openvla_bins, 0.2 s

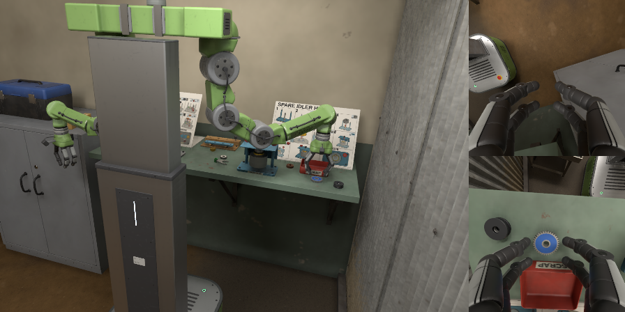R 365 66 1426, -4 93 38, -98 -11 17, 49, tips 19 -33 147, 18 32 147, -18 33 147, -18 -33 147. L -791 34 1531, -4 93 38, -80 -26 54, 24, tips 19 20 146, 18 -20 147, -18 -20 147, -18 19 147. Base. Camera 626, 4 -93 -37

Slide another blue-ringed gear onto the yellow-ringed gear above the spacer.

127 131 129 128 128 128 100 128 128 128 128 128 128 128 128 128 128 128 128 128 128 128 128 128 128 47 128 128 128 128 128 128 128 128 128 128 128 128 128 128 128
